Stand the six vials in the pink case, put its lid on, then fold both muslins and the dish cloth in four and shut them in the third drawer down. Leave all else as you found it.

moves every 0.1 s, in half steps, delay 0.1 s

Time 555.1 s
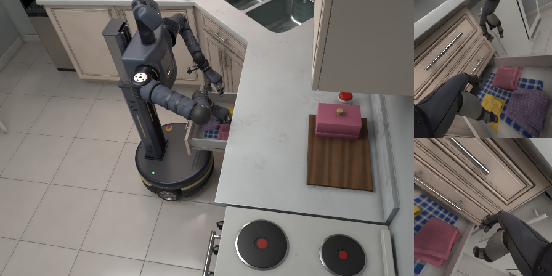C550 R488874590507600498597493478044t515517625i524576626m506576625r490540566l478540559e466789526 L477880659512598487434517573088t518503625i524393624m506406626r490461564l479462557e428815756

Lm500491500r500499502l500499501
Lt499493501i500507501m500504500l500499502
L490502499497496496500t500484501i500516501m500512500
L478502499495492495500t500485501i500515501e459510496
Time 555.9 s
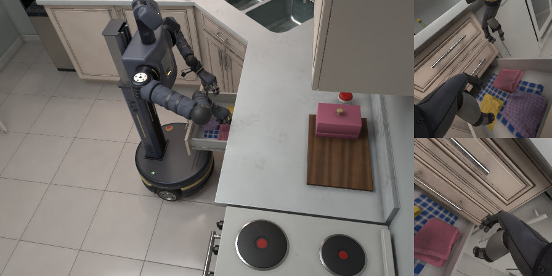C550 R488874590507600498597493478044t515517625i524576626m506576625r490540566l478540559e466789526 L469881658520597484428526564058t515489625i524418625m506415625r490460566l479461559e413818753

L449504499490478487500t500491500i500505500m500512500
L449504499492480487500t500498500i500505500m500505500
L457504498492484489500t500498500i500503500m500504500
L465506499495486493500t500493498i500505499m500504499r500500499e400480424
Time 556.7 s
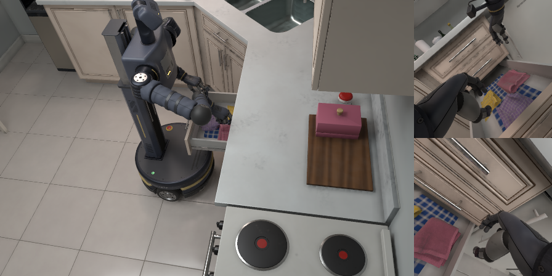C550 R488874590507600498597493478044t515517625i524577626m506576625r490540566l478540559e466789526 L452883658537591482419542542028t516474623i523431625m506430625r490460566l478461559e366814729

L464510491494486489500l500500501e510500511
L458514490494484487500e511508506
L454518489494480485500r500500499e515520504
L452522489496480484500e516528496
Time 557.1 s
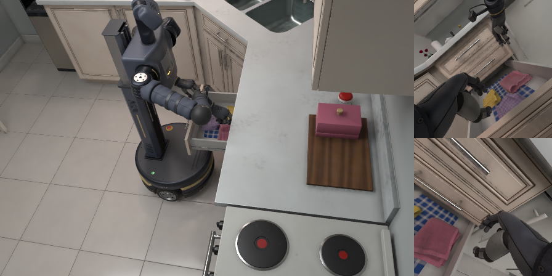C550 R488874590507600498597493478044t515517625i524576626m506576625r490540566l478540559e466789526 L444886656547586483419550530034t515477625i524429626m506428626r490460567l478461560e368814732

L452526489496482486500e512534486
L454532489496486486500e514538484
L458540490496490488500e515540482
L463546493497494490500
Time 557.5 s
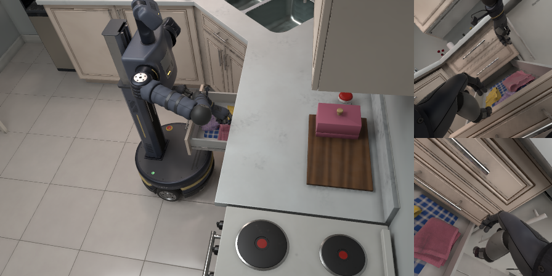C550 R488874590507600498597493478044t515517625i524576626m506576625r490540566l478540559e466789526 L434892654558580487422560519034t515478625i524428626m506428626r490460566l478461560e371821730

L465552493497498490500
L467554493499500490500
L473556494499500490500
L481560495499500492500
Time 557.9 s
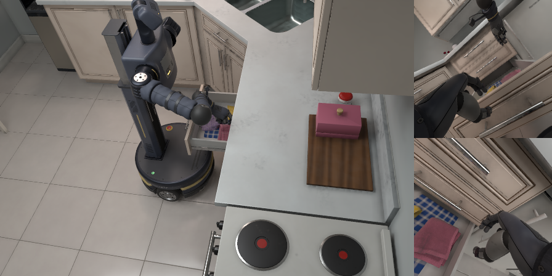C550 R488874590507600498597493478044t515517625i524576626m506576625r490540566l478540559e466789526 L427902652565575486427566516034t515478625i524428626m506428626r490460566l478461560e373829724

L489560496499500494500
L493552497499500496500
L496544499499500496500
L498532498
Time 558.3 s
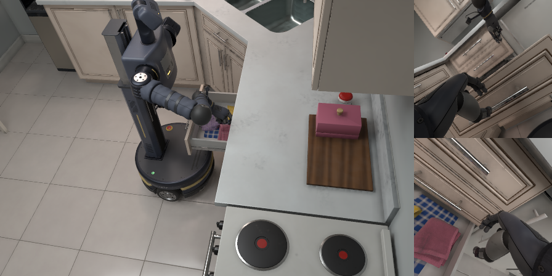C550 R488874590507600498597493478044t515517625i524576626m506576625r490540566l478540559e466789526 L425914652569571485430570515034t515478625i524428626m506428626r490460566l478461560e376837716

L498520498500500500500
L500508500
L500502500
hold
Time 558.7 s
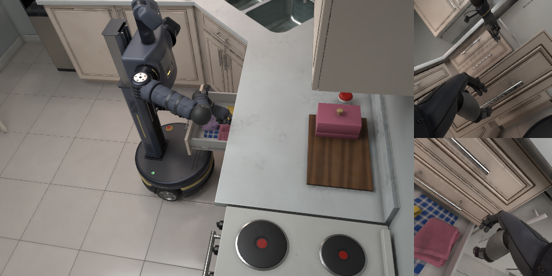C550 R488874590507600498597493478044t515517625i524576626m506576625r490540566l478540559e466789526 L424918651569571485431571515034t515478625i524428626m506428626r490460566l478461560e377840713

L500500500
L500502500
L504504499
L508506499
L508508499
L508508499
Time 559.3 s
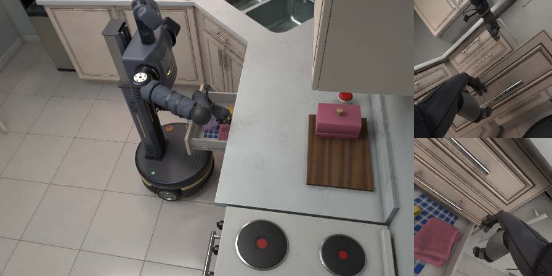C550 R488874590507600498597493478044t515517625i524576626m506576625r490540566l478540559e466789526 L425919651569571485431571515034t515478625i524428626m506428626r490460566l478461560e378841712

L510508499
L510508499
L508508497
L508508497
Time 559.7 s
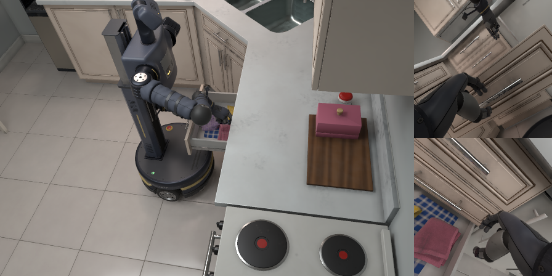C550 R488874590507600498597493478044t515517625i524576626m506576625r490540566l478540559e466789526 L427921651569571485431571515034t515478625i524428626m506428626r490460566l478461560e379842711

L508508499
L508508499
L508506499
L508506497e499504494
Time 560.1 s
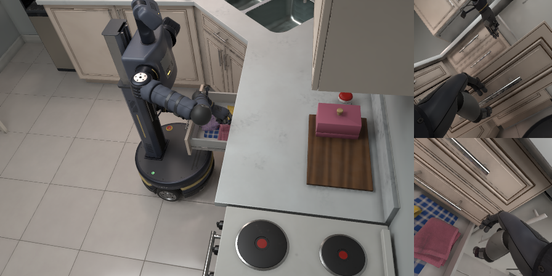C550 R488874590507600498597493478044t515517625i524576626m506576625r490540566l478540559e466789526 L429922651569571485431571515034t515478625i524428626m506428626r490460566l478461560e380843710

L508508499e499504492
L508508499
L508506499
L506506499
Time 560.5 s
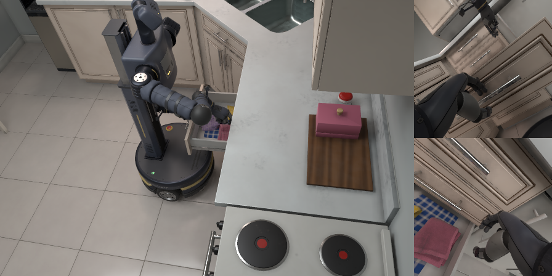C550 R488874590507600498597493478044t515517625i524576626m506576625r490540566l478540559e466789526 L431924650569571485431571515034t515478625i524428626m506428626r490460566l478461560e381844709

hold
hold
Lt500498500i500503500m500502500
Lt500494500i500507500m500506500
hold
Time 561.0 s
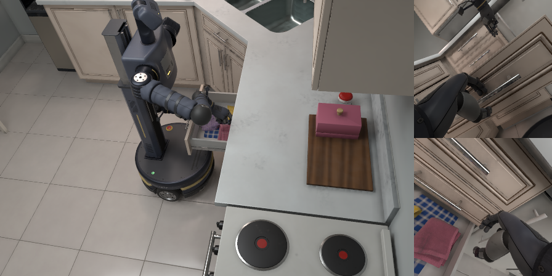C550 R488874590507600498597493478044t515517625i524576626m506576625r490540566l478540559e466789526 L431925650569571485431571515033t515477625i524429626m506429626r490460566l478461560e381845709

Lt500495500i500507500m500506500
Lt500495500i500507500m500506500
Lt500495500i500507500m500506500
Lt500495499i500507499m500506499
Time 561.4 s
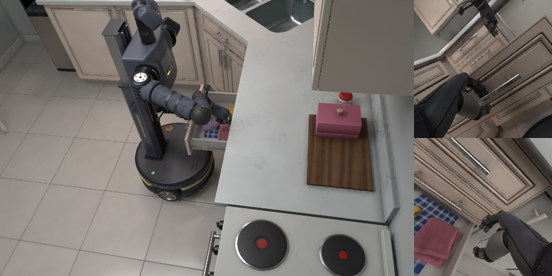C550 R488874590507600498597493478044t515517625i524576626m506576625r490540566l478540559e466789526 L431925650569571485431571515018t515471625i524438626m506437626r490460566l478461560e381845709

Lt500495499i500507499m500506499
Lt500496500i500506500m500506500
Li500505500
Lt500497501m500505500
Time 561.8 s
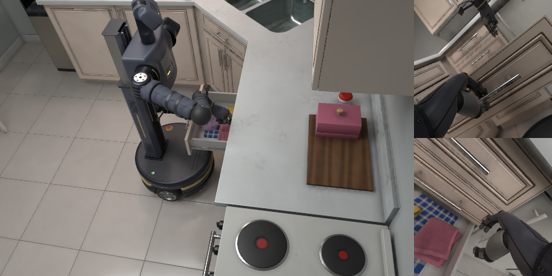C550 R488874590507600498597493478044t515517625i524576626m506576625r490540566l478540559e466789526 L431925650569571485431571515004t515465624i524446626m506444625r490460566l478461560e381845709

Lt500495500i499501499
Lt501490496i498507497m500504497l501500499
Lt503473487i496516493m499511493r500500498l501500497
Lt506460476i493523489m498517488r500500497
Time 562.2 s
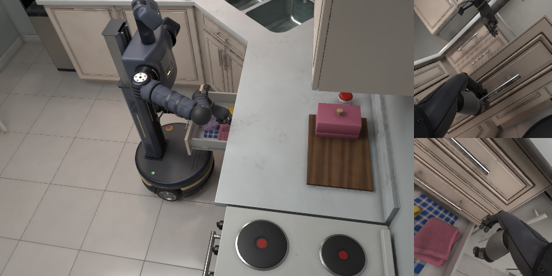C550 R488874590507600498597493478044t515517625i524576626m506576625r490540566l478540559e466789526 L431925650569571485431571515000t515462625i524447626m506449625r490460566l479461560e381845709

Lt506459474i491523488m499517489r500500497l501500497
Lr500500497l501500497
Li491523488m499514491r500500497
Li492524487r500500497l500500498
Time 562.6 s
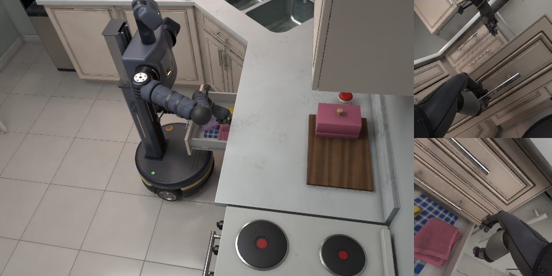C550 R488874590507600498597493478044t515517625i524576626m506576625r490540566l478540559e466789526 L432926650569571485431570515000t516458623i525450625m506453622r490460562l479461556e382845708

Lm499513491r500500497l500500498
hold
Lr500499498l500499498
hold
